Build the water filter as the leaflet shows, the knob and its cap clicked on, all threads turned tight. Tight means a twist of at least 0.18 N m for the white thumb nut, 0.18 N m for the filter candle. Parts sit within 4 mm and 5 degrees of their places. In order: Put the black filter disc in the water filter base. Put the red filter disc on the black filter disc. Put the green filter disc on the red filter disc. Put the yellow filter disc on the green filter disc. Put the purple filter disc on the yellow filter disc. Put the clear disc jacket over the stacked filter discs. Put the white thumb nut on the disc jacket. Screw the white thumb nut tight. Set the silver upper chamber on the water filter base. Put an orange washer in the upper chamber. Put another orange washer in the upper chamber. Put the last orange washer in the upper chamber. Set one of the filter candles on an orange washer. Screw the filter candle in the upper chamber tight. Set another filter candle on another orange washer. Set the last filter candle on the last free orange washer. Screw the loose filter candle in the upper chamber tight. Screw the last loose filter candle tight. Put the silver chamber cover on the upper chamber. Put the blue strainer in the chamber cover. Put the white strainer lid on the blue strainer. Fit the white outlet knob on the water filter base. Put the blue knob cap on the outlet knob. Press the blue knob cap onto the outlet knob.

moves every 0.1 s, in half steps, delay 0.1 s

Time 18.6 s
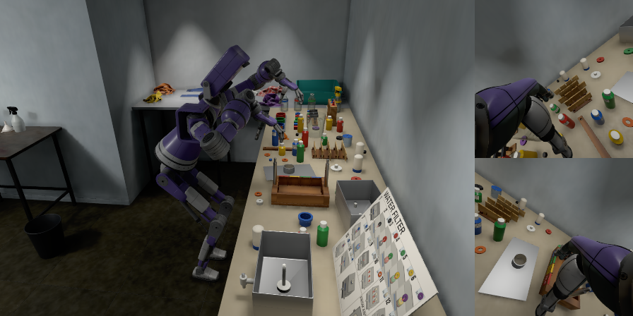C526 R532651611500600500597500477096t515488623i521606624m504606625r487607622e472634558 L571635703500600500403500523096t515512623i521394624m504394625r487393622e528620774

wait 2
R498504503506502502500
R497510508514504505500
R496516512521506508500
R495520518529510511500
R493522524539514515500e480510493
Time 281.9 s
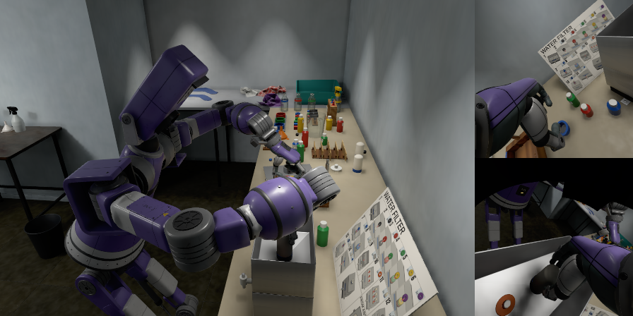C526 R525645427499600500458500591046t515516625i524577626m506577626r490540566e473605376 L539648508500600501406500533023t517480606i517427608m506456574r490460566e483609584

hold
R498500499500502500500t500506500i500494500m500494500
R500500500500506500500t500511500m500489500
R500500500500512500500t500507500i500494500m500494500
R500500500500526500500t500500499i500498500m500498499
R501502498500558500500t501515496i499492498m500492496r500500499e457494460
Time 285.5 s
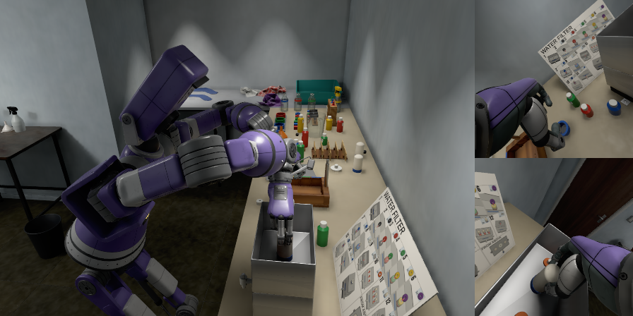C526 R525645427500600500477500403034t514523624i524571625m506572626r490543556e480577402 L539648508500600501406500533023t517480606i517427608m506456574r490460566e483609584

R500498500500544500500e507490532
R500498500500536500500t507533489
R499498502500520500500
Rt511532489
Rt511531490i497484496m499483494
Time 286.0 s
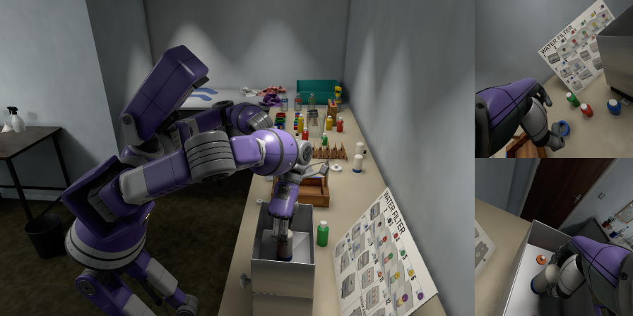C526 R525645427500600500450500414033t510523624i524570625m506572626r490543556e482576407 L539649508500600501406500533023t517480606i517427608m506456574r490460566e483609584

Rt512531490
Rt507519496i498491498m500490497
Rt501503500i500498500m500498500
Rt499499500i500501500m500501500
Rt499499500i500502500m500502500
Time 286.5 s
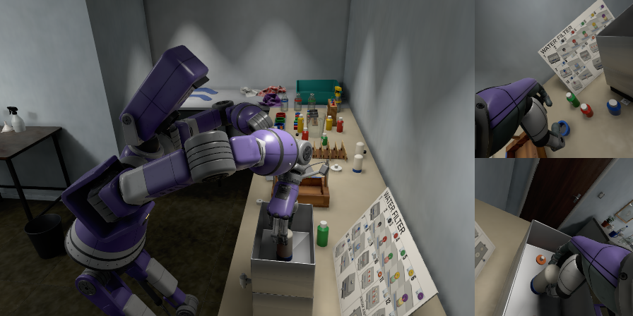C526 R525645427500600500450500413037t510521624i525571626m506573626r490543556e482576407 L539648508500600501406500533023t517480606i517427608m506456574r490460566e483609584

Rt500499500i500502500m500502500
Rt500498500i500502500m500502500
Rt502494499i500506499m500505499r500499503
Rt503496500i499505500m500504500r500498506
Rt504498500i499502500m500501500r500498508
Rm500499500
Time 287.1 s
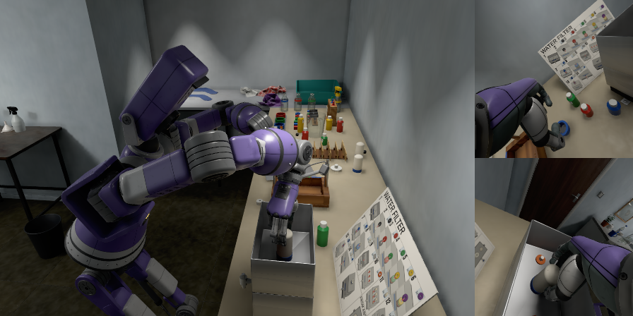C526 R525645427500600500449500414048t513516624i524578626m507579626r490541561e482576407 L539649508500600501406500533023t517480606i517427608m506456574r490460566e483609584

Rr500499504
Rt501501500r500500503
hold
Rr500500501
hold
R500488497 L507500507500498500500
R500458497 L525500530500490500500
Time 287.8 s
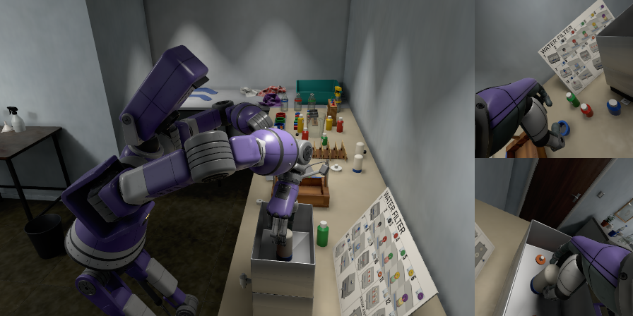C526 R525645427500600500449500414045t515517624i524577626m506577626r490540566e481576407 L539648508500600501406500533023t517480606i517427608m506456574r490460566e482609584

R499438494500490500500 L545500554500482500500
R498448489500468500500e474464489 L562500572500476500500
R498470486500448500500 L569502580500474500500
R497478483500438500500 L576502587500470500500
R498482482500436500500 L574500583500470497500e500498500
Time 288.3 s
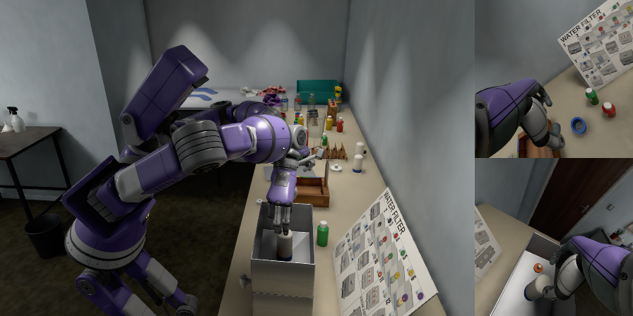C526 R524633425500600500475500403045t515517624i524577626m506577626r490540566e474568402 L553649525499600500401499514023t517480606i517427608m506456574r490460566e480610586

R497484481500436500500 L571500579500472497500e506494495
R497486481500436500500 L560500568501478498500
R497486481500436500500 L547500555501482498500
R497484481500436500500e461518434 L532500535500486500500
R497484481500436500500e461532426 L516498516
